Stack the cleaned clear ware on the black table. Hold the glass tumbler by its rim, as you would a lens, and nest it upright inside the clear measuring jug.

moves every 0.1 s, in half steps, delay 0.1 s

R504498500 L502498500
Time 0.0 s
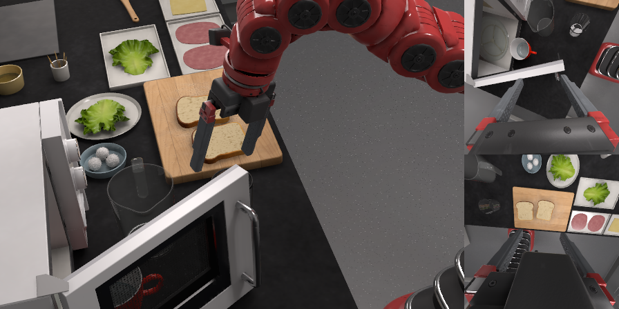C540 R475680593500600500479500598080e522617607 L490686463472596506580520556080e555637462

L494504514500498500500
L479514532502492502500
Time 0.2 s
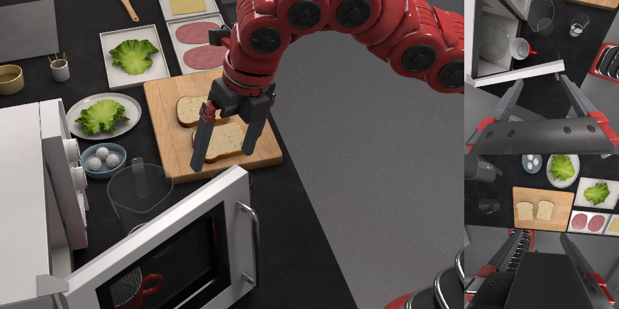C540 R475680593500600500479500598080e522617607 L490686462472596506580520557080e555638462

L463530559506484502500
L446542585510474504492
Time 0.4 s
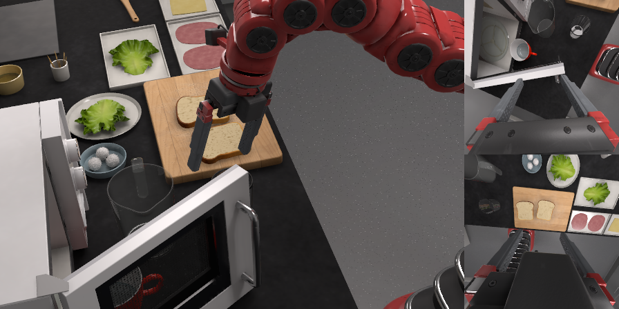C540 R475680593500600500479500598080e522618607 L488687464472596506579520557080e554638463

L442550603512466504500
L443552613512458506493
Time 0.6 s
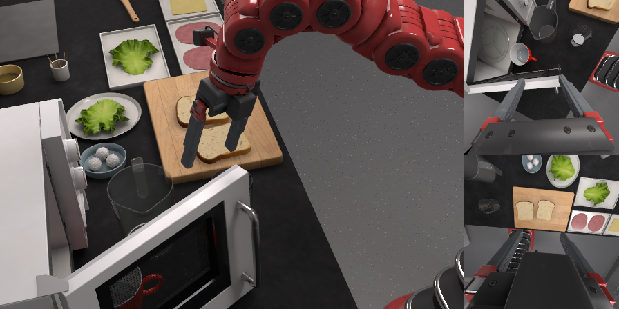C540 R475680593500600500479500598080e522618607 L483692472471596507575518564072e551640467

L453546615512454508500e476550597
L469540613512452510492e485570624
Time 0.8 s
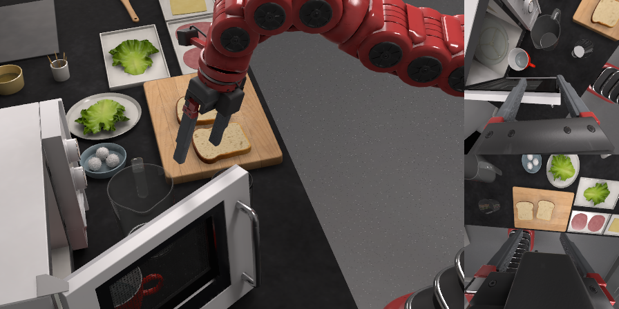C540 R475680593500600500479500598080e522618607 L479695478470595506569517571065e548642473

L483534610512452512500e495584650
L500530606514450512492e506584666
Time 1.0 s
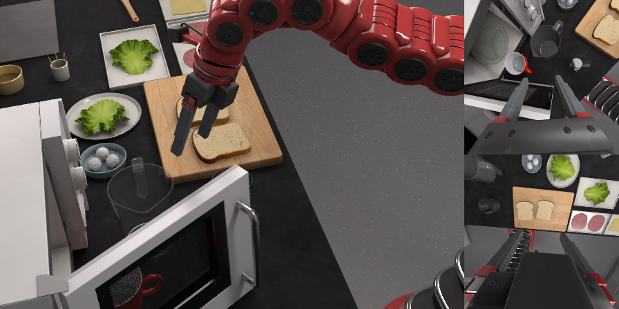C540 R475680593501600500479500598080e522618607 L476698487467594505559516579057e547647481

L518532606514450510500e518578678
L534532607514448508493e526570683
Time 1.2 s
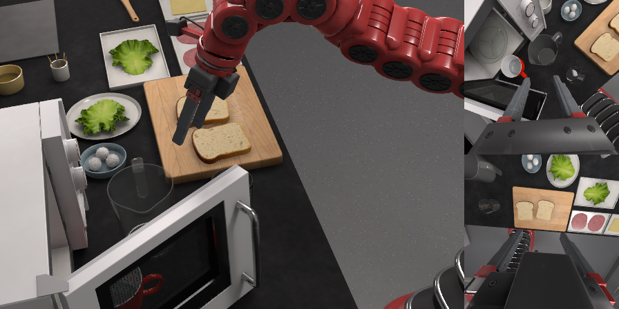C540 R475680593501600500479500598080e522618607 L475701498462592504545514588049e547653494

L549532613512450506500e536564685
L565530620512454504492e546556675
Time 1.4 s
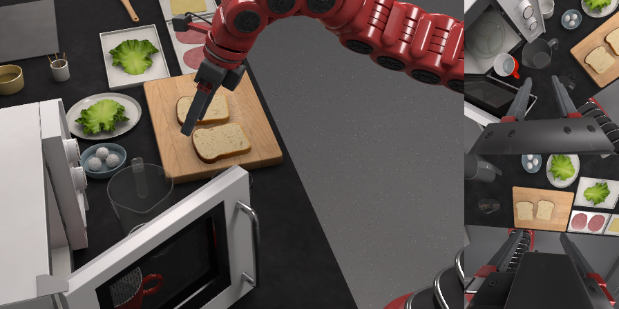C540 R475680593501600500479500598080e522618607 L477703507459591503532511594042e549659508

L569528614510462500500e555546647
Re496496496 L568530602508474498500e551536613
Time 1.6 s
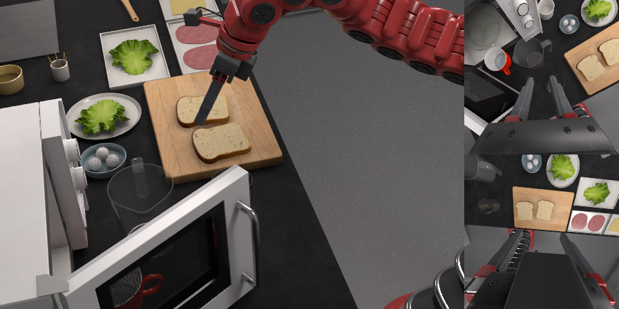C540 R475680593501600500479500598080e522618607 L480705514458591502523508597034e552664522

L554530577506484496500
L543534553
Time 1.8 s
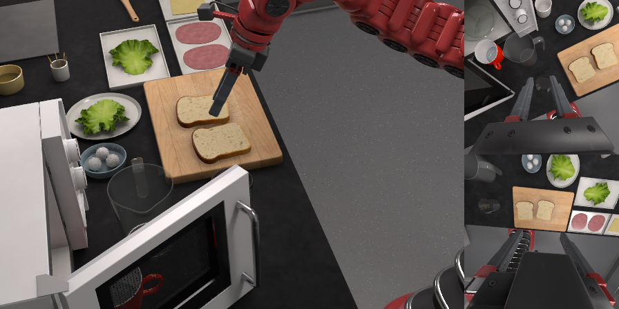C540 R475680593501600500479500598080e522618607 L486708524458591501513505599034e557667533

R502496496 L529526531
L518516514500498496500
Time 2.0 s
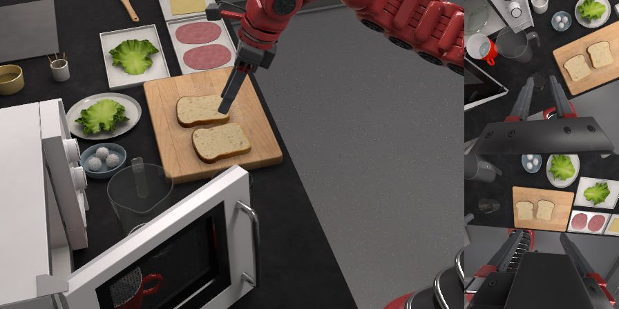C540 R475680593501600500479500598080e522617607 L490711528459591501511503599034e561669538

hold
hold
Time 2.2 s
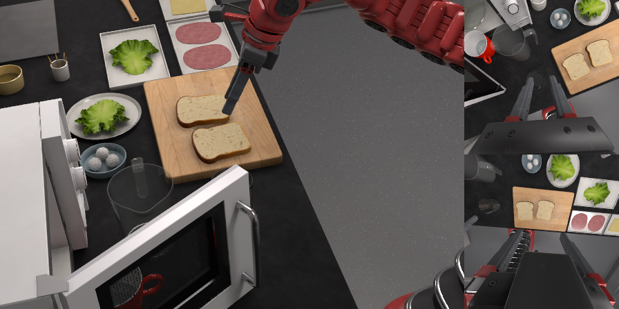C540 R475680593501600500479500598080e522617607 L491712530459591501511503599034e562670540

hold
L504496498
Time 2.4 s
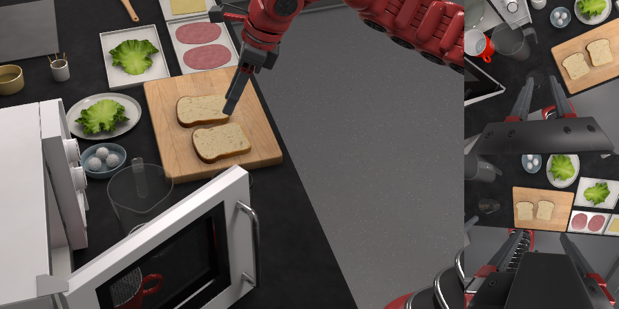C540 R475680593501600500479500598080e522617607 L491712530460592501511504599034e562670540

R504498500
L504498498
R504506500 L502506498
R504520498e496522498 L502520500e498524496
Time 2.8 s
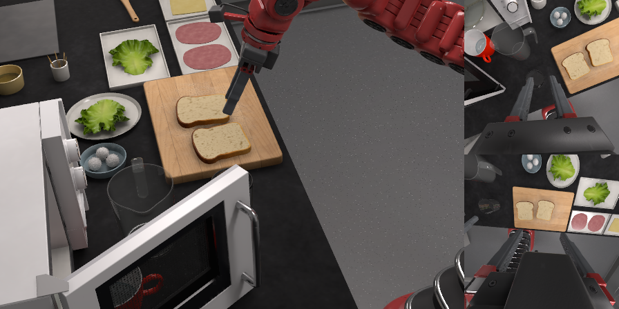C540 R475680593501600500479500598080e522617607 L491712530460592501511503599034e562670540

R502538498e498538498 L502538498e498544496
R502556498e496556498 L504556498e500558496
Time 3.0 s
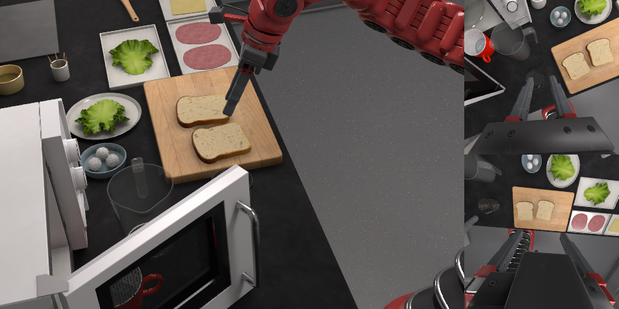C540 R475681593500600500479500598080e522618607 L491713530460592501511504599034e562671540

R502568498e496566498 L502568498e502570496
R504562498e498562498 L502564500e500564496
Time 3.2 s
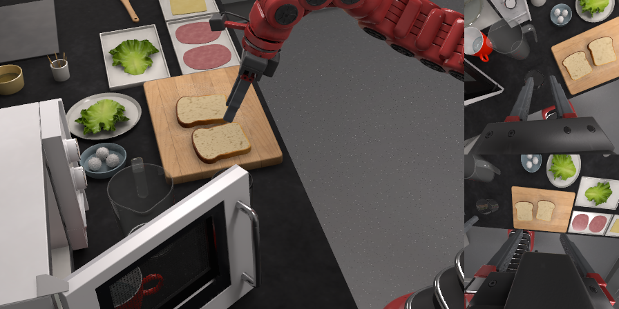C540 R475684593500600500479500598080e522622607 L491716530460592501510504599034e562675540

R504560498e498560498 L502560498e500562496
R504558498e498558498 L504556498e500562498
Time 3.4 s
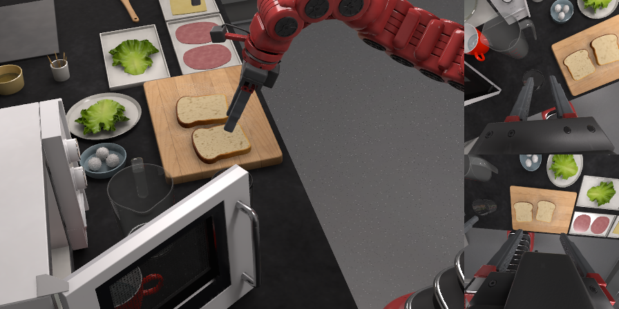C540 R475691593500600500479500598080e522628607 L491723530460592501511504599034e562680540

R504556498e496558498 L504554498e498560496
R504552498e496554498 L504552498e498558496
